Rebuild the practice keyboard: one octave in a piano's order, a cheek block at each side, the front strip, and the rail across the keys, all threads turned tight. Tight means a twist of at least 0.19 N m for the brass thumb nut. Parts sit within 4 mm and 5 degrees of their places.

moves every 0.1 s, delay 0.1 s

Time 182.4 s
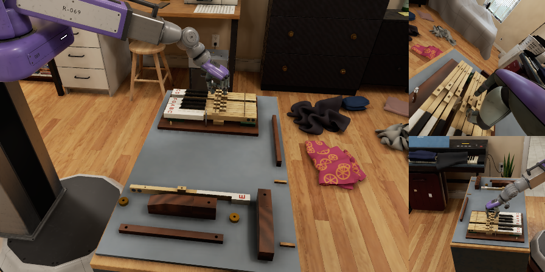C538 R514638496501600500598499480014t515524622i515571623m506536587r491531578l482532570e463579490

R511494442500530500500
R509498435500534500500
R504499433499536500500
R500500431499538500500
R495500430499539500500
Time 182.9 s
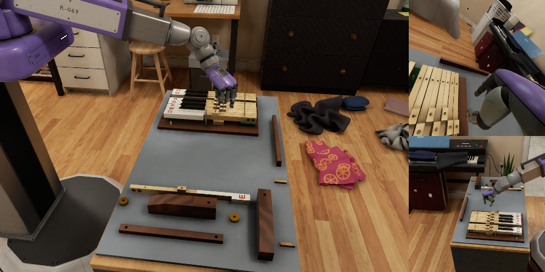C538 R519635467501600501574500433014t515524622i515571623m506536587r491531578l482532570e472576478

R490499432499539500500
R484499433499542501500
R479500434499544501500
R475500437499546501500
R471500440499547501500
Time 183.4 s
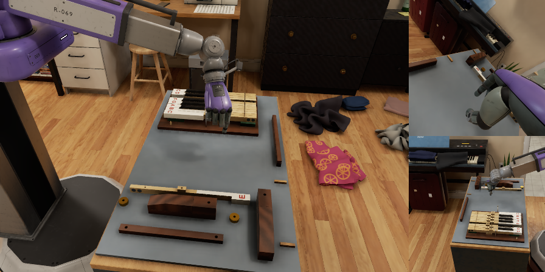C538 R513635432501600501510500401014t515524622i515571623m506536587r491531578l482532570e482576458

R468500445499548501500
R467500451499549501500
R467500456500550501500
R468499461500551501500
R471500467500550501500
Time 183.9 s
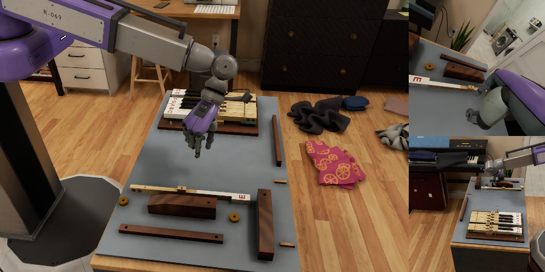C538 R497635405501600500431500428014t515524622i515571623m506536587r491531578l482532570e489577432

R475501472500548501500
R481506477500542501500
R486512483500534501500
R491518489500524500500
R495521494500514500500
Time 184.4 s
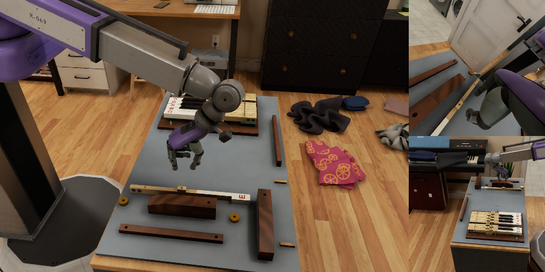C538 R485637392500600500400500498014t515524622i515571623m506536587r491531578l482532570e491579405

R497520497
R499515499
R500508500500500500500
hold
R499500500
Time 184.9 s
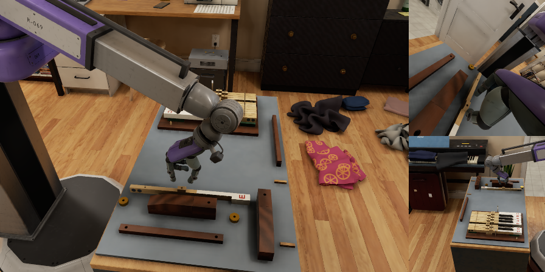C538 R484646390500600500401500511014t515524622i515571623m506536587r491531578l482532570e491587400

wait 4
R499500501
hold
hold
R500499500
hold
R499500500
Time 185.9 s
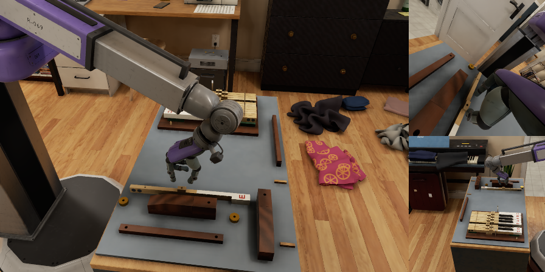C538 R484646390500600500401500511014t515524622i515571623m506536587r491531578l482532570e491587400

R499506499
R499511498
R500512498
R500510499
R500509500
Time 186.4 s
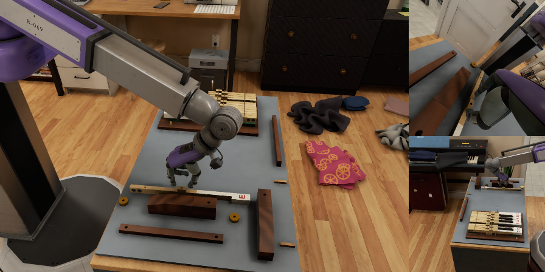C538 R484651390499600500401499511014t515524622i515571623m506536587r491531578l482532570e491591400

R499508500
R499506500
R499504500
R499502500
hold
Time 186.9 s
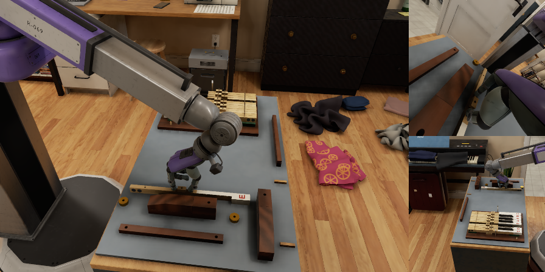C538 R484654390500600500401500511014t515524622i515571623m506536587r491531578l482532570e491594400

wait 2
Rt500501500i500497500
R500500500t500505500i501494500
Ri501494499
Rt500505500i500499500
Rt500505500
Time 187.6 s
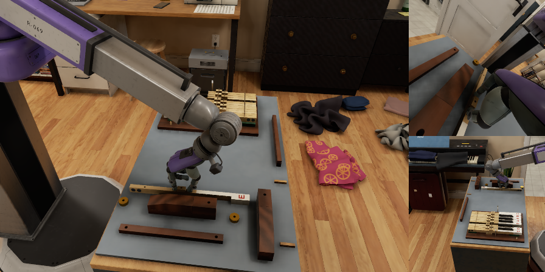C538 R484654390500600500401500511010t515527622i515568623m506536587r491531578l482532570e491594400

Rt500503499i500498500
Rt501509497i502489498m500499497r500499497l501500499
Rt502516494i503481496m500498496r500499496l501499496
Rt502518493i503480495m500498496r500499496l502499496
Rt502519493i503480495m500498496r500499496l502499496
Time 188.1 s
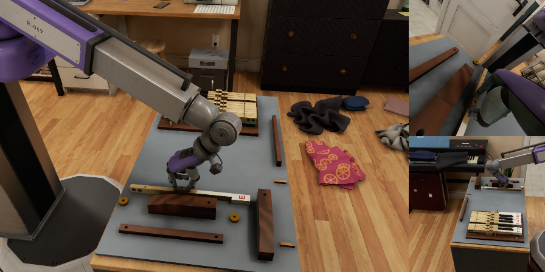C538 R484654390500600500401500511004t516532621i516566623m506535584r492531576l482532568e491595400

Rm500498496r500499496l501500496
Rm501499496r500499496l501499496
Rm501499496r500499496l501499496
Rm500499496r500499496l501500496
R499496500m500499496r500499496
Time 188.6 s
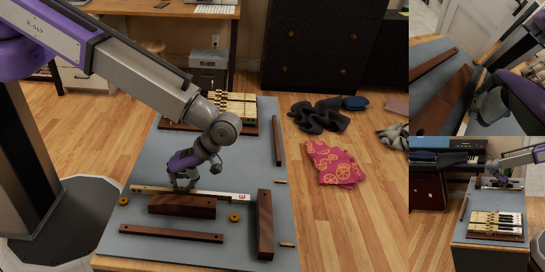C538 R484654390500600500401500511002t516532621i517565623m507533578r492529571l484530561e491595400

R499491500m500499496r500499496
R499482500m500500496r500500496l500501499
R499474500
R500467500
R500463500m500500497r500500497
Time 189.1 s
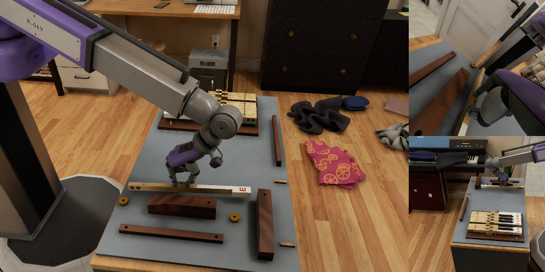C538 R484648390500600500401500511002t515532621i517565623m507532572r492528566l484531557e490589400

R501464501500497500500
R502466503500494500500
R506474506500486499500
R511481510500477499500
R518489516500467499500t503519492
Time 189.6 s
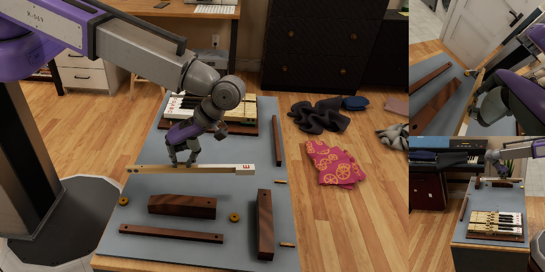C538 R485631391501600500400501501002t515532621i517565623m507532570r492528565l483531557e490574403

R523496521500460499500
R527499527501456499500
R530499532501455498500
R532499537501455498500
R532500541501455498500
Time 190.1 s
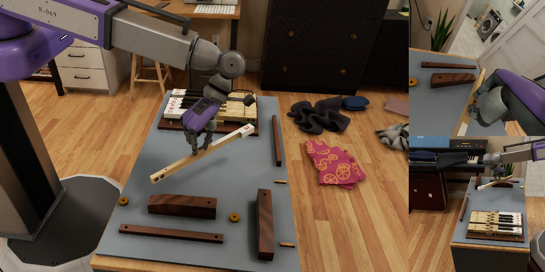C538 R498628403502600502424503436001t516532621i517565623m507532570r492528565l483531557e492571428

R532500546501455498500
R530500551502456498500
R527499556502457499500t503518493
R524499559502458499500
R520500562502459499500
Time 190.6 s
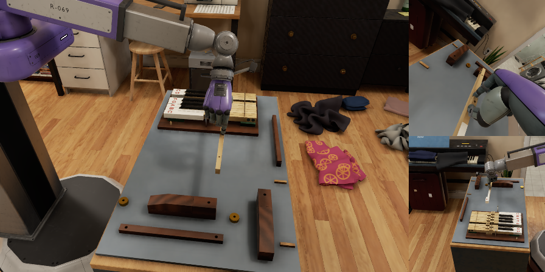C538 R515628428500600505493505400001t516532621i517565623m507532570r492528565l483531557e488570453

R515500562503460499500
R510499564503462500500
R506499564503463500500
R501500565502464500500
R496500565502464500500
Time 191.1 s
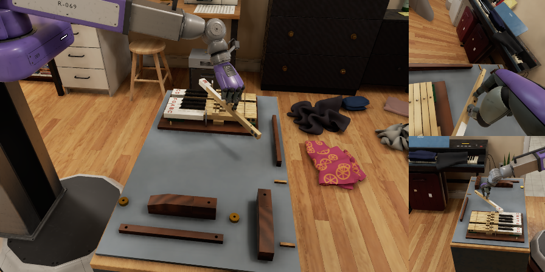C538 R522628461494600506560508420002t517532621i517565623m507532570r492528565l483531557e481569474

R491499565502465501500
R488499562503466501500
R486503555503470501500
R486507547502474501500
R489510532502482501500
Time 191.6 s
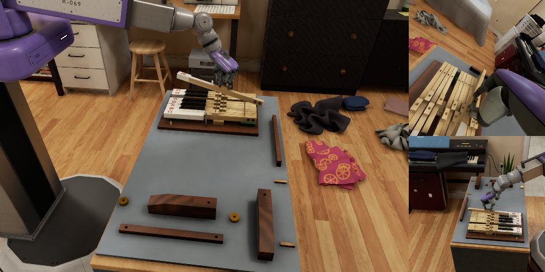C538 R518629494489599502595511470001t517532621i517565623m507532570r492528565l483531557e472569490

R493512519502489500500
R496511509
R498509503501499500500
hold
hold
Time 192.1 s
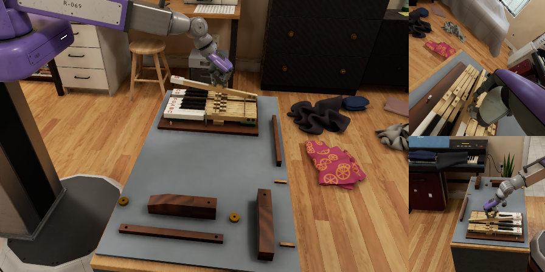C538 R514634504488599501599512489002t517532621i517565623m507532570r492528565l483531557e470574494

R499499499
hold
hold
hold
R499499498500500499500
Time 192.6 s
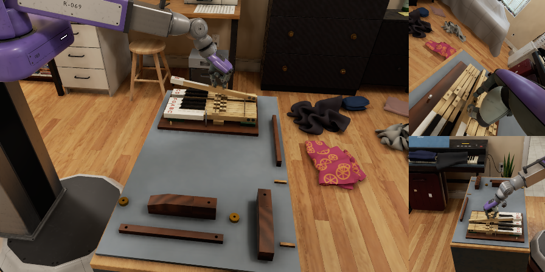C538 R514635504488599501599512489002t517532621i517565623m507532570r492528565l483531557e470574494

R498500497500499496500
R497502497499499496500
R498503498
R499504500500500499500
R499504500500500498500
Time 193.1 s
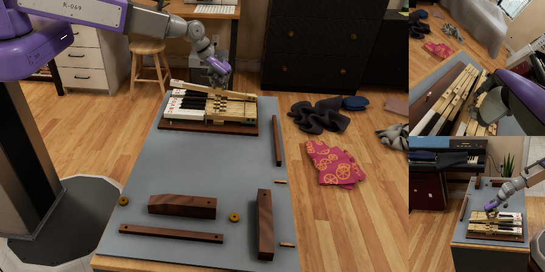C538 R514636503492600500599508489002t517532621i517565623m507532570r492528565l483531557e468576494

R498504499500500497500
R498504499500500496500
R497504499500500495500
R497505499499500495500
R497505499499500495500
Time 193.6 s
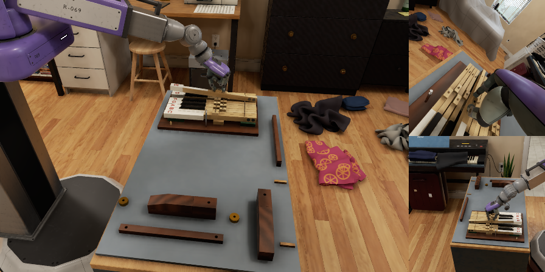C538 R513639503498600500599502489002t517532621i517565623m507532570r492528565l483531557e465579494

R497504500500500495500
R498504500500500496500
R499504500
R499505499t503518493i501480494
R499505499
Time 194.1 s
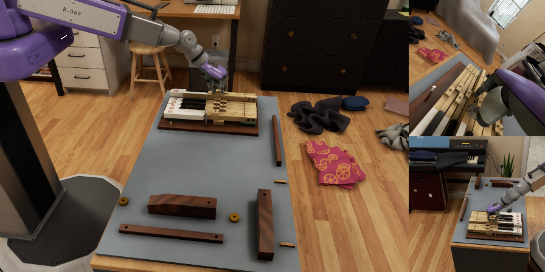C538 R513642503505600499599495489002t517532621i517565623m507532570r492528565l483531557e461583494

R499504499
R500504499
R500504499
R500505499
R499505499
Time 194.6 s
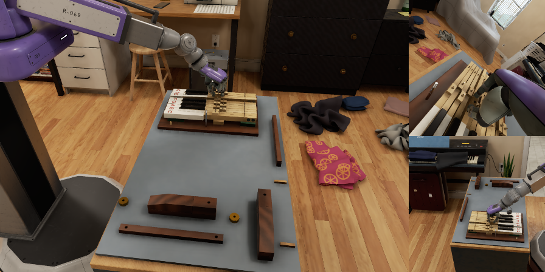C538 R513645503505600499599495490002t517532621i515565622m507532570r492528565l483531557e461585494

R499504499
R500503500
hold
R499500499
hold
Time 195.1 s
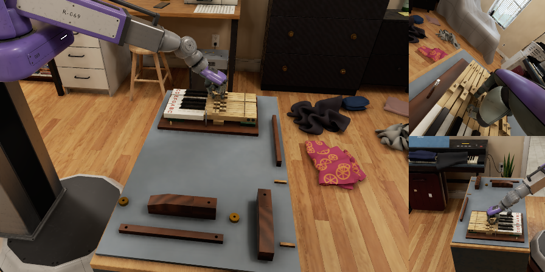C538 R513647503505600499599495490002t517532621i515565622m507532570r492528565l483531557e461587494

hold
hold
Rt501519493i503481495
R500499499
hold
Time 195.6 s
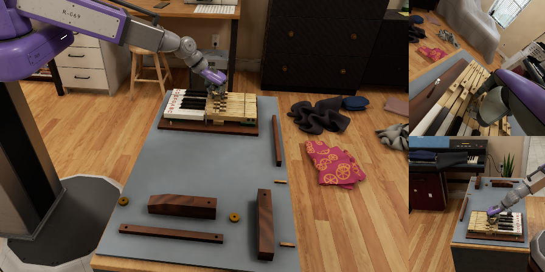C538 R513647503504600499599496490002t517532621i515565622m507532570r492528565l483531557e461587494

R500499498
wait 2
Rt501515495i502484496l501500500
Rt501506498i501494499r500500499l500499500
Rt500499500i500501500r500500501l500500501
Rr500500501l500500501
Rt500499500i500501500r500500499
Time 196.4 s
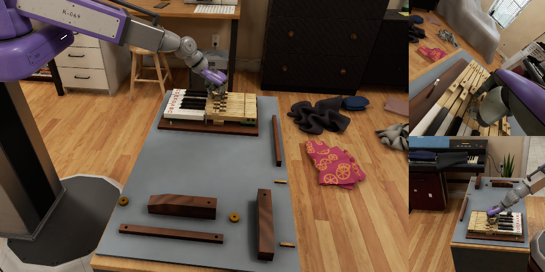C538 R513647503504600499599496490003t517531621i516566623m507532570r492528565l483531557e461587494

Rr500500499
Rt500498500i500502500
Rt499497500i500502500
hold
Rt499497500i499500500
Ri500499500
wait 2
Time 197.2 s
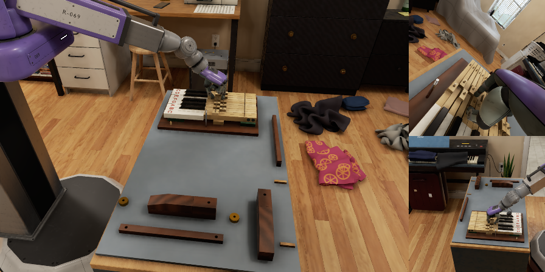C538 R513647503504600499599495489008t517527621i515569623m507532569r492528565l483531557e461587494

R499492500
R499484500
R499474499t500499500i500501500m500500505r500500503l500500505
R500467499t499499500m500502510r499501506
R500462499m500501508l499501509
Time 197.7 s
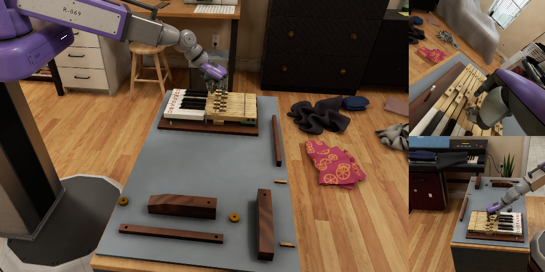C538 R513639503505600499599495489010t516526621i516569623m507532572r492528568l483531559e461582494

R499463499t499499501i500501500m499503511l499501506
R499475499i499501500r500501503l500501505
Rm500503506r500501503
Rr500501503
Rm500501502r500501503l500501502
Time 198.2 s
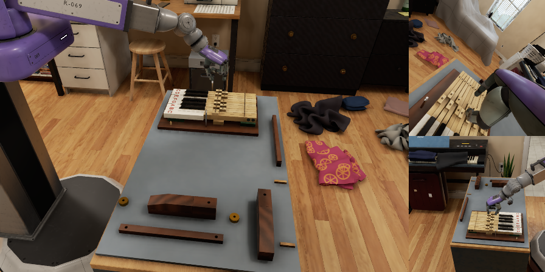C538 R513627503504600499599495489014t515525622i515571623m506536585r492530575l482532567e460571494

Rl500501503
Rt499496501i501505501m499502505r500501503
Rt499486502i502516500m499510518r499505515l500501506
Rt499475501i504526498m498536533r497523536l496511524
Rt500473499i505526496m496556530r495555541l491538535
Rt501479498i504517496m498548517r496565525l488558524
